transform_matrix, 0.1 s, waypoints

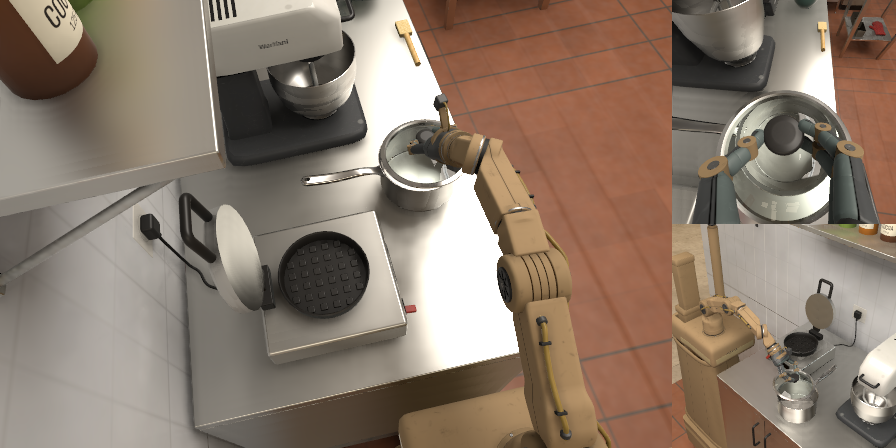R 645 -2 1079, 74 10 -67, 14 -99 1, 31, tips 0 -25 122, 10 21 123, -10 20 123. Camera 68 228 1853, 49 -2 -87, -20 -98 -9
matrix: 0.661 0.144 0.736 0.645 0.102 -0.989 0.102 -0.002 0.743 0.008 -0.669 1.079; gripper: 0.031; thumb: 0.000 -0.025 0.122; index: 0.010 0.021 0.123; middle: -0.010 0.020 0.123

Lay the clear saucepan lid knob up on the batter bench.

matrix: 0.661 0.154 0.734 0.630 0.109 -0.988 0.110 -0.003 0.742 0.007 -0.670 1.086; gripper: 0.017; thumb: 0.000 -0.005 0.115; index: 0.010 0.005 0.118; middle: -0.010 0.005 0.118
